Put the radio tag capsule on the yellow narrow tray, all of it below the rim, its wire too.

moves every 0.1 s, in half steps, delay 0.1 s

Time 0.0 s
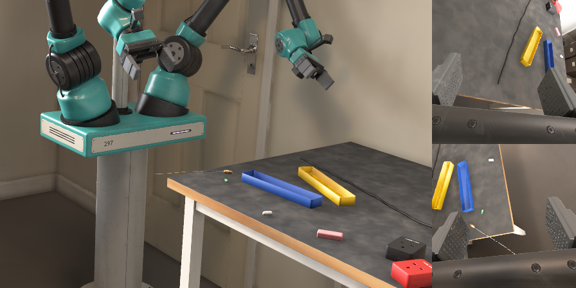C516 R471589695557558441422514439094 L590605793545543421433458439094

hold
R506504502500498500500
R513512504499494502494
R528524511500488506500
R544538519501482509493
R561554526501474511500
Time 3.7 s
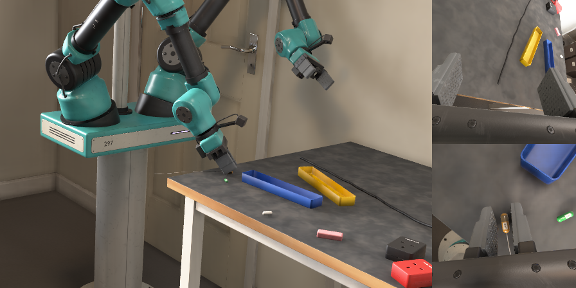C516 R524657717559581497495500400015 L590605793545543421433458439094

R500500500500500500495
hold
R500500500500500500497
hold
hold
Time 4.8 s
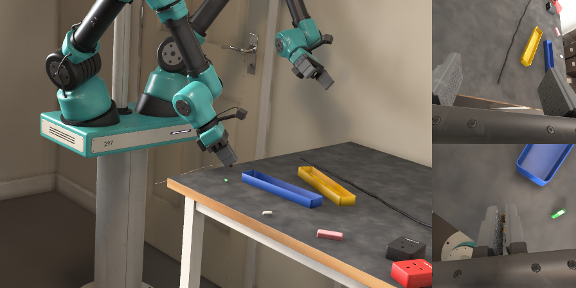C516 R524651717559580492488499401008 L590605793545543421433458439094

R506466494501528498500
R508466494499528497500
R513466492499526497500
R516464489501522498500
R518466485501518498500
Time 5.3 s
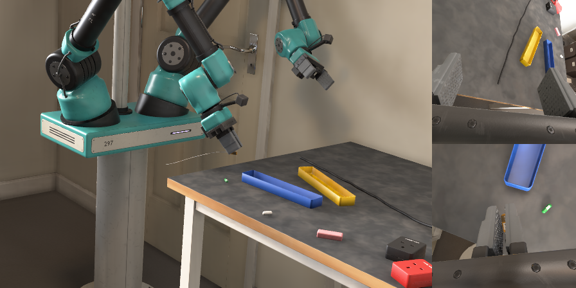C516 R527642715557578476463499407008 L590605793545543421433458439094

R527460482501522498500
R535456476501528498500
R550458468501530498500
R564468460502530501500
R574486453502530501500
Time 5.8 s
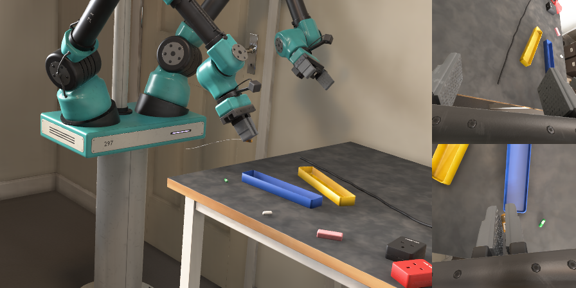C516 R537631708551578463442500419008 L590605793545543421433458439094

R585496448502530501500
R589502447502530501500
R594504445502530501500
R593504446502530501500
R589504447502528501500
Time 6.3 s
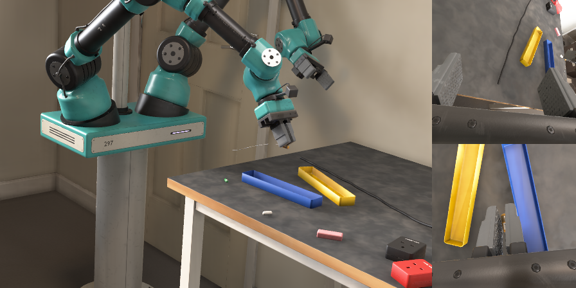C516 R560631693537580452421500439008 L590605793545543421433458439094

R591504446500528500500
R586502448500528500500
R578502454500526500500
R566504459500524500500
R550504468498518499500
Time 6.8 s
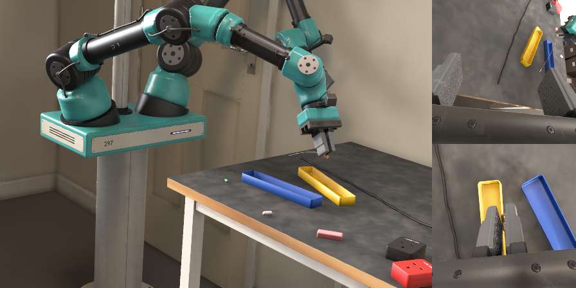C516 R583631680523581446408500461008 L590605793545543421433458439094

R532502481498510499500
R518500489498506499500
hold
R501500498
hold
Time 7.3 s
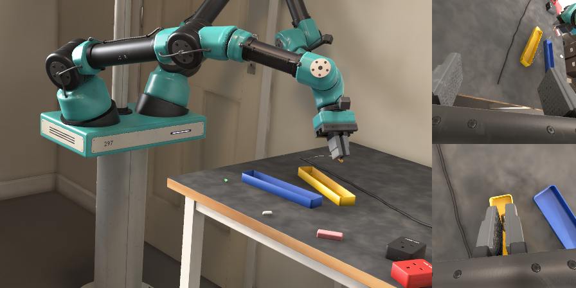C516 R589632676519581444405500468008 L590605793545543421433458439094

hold
hold
R508502494500502500500
R517506487
R520522483500504500500
R520536483
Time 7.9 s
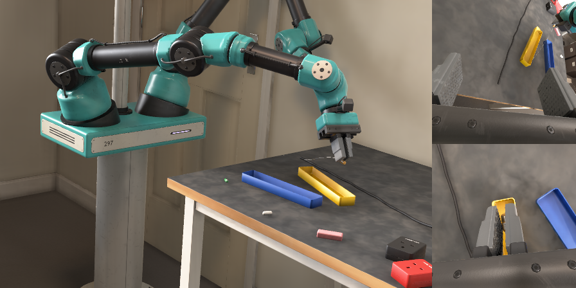C516 R592633674518581444405500469008 L590605793545543421433458439094

R514552488500502500500
R506560494
R503560499
R500552500
R500542500
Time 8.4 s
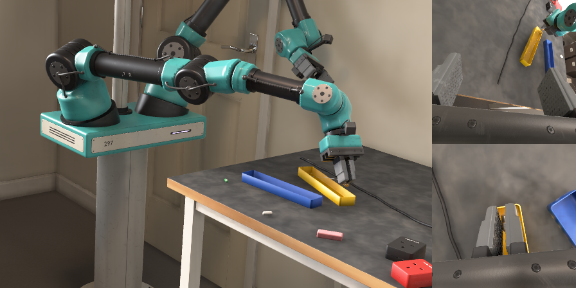C516 R594647672517581444405500470008 L590605793545543421433458439094

R500532500
R500526500
R500520500
R500512500
R500504500
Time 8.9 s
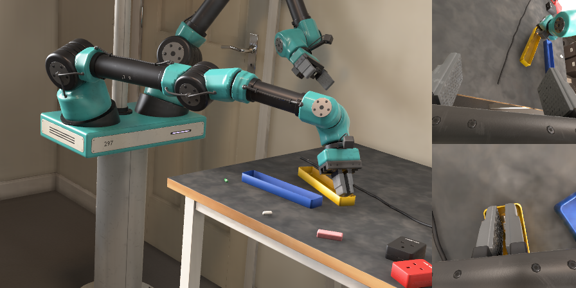C516 R594655672517581444404500470008 L590605793545543421433458439094

hold
hold
R500500500500500500506
hold
hold
hold
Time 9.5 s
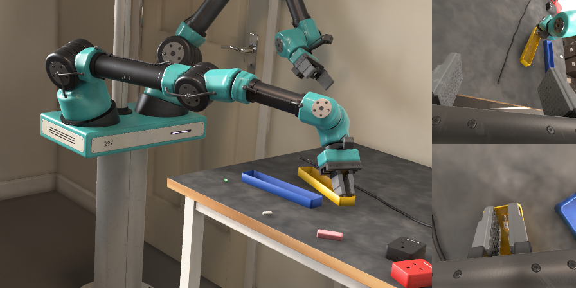C516 R594655672517581444404500470014 L590605793545543421433458439094

hold
hold
R500490500
R500476500
R499454502
R497440503
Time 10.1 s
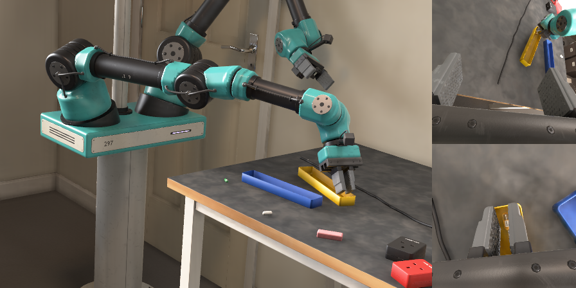C516 R594652672517581444405500470014 L590605793545543421433458439094

R491432514
R482438528
R475436538500500500540
R464436551500500500540
R459438560502502501540
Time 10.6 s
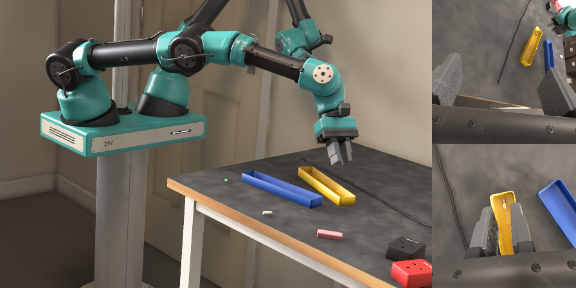C516 R590634679518581443404500470023 L590605793545543421433458439094

R460442558502500501539
R468456546
R479468533
R487482519
R496494507
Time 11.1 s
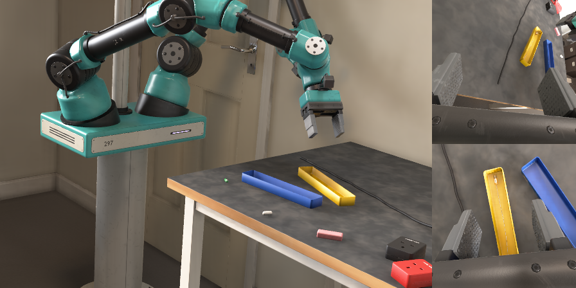C516 R581622691518581444405500470066 L590605793545543421433458439094

hold
hold
R500500500
hold
hold
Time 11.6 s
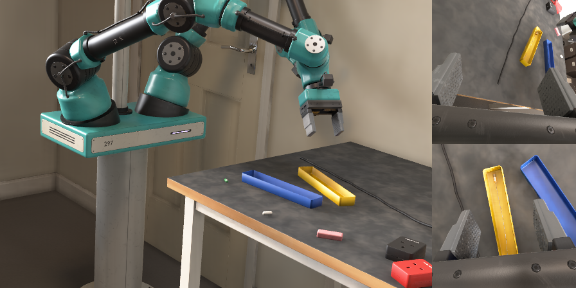C516 R581621692517581444405500470066 L590605793545543421433458439094

hold
hold
hold
hold
hold
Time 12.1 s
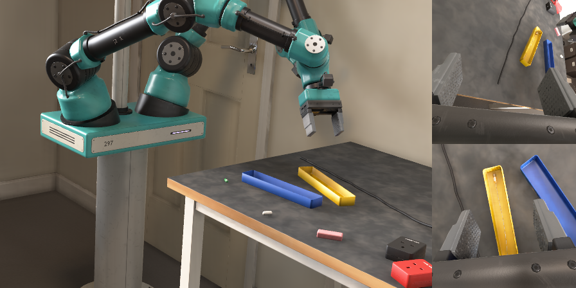C516 R581621692517581444405500470066 L590605793545543421433458439094

done
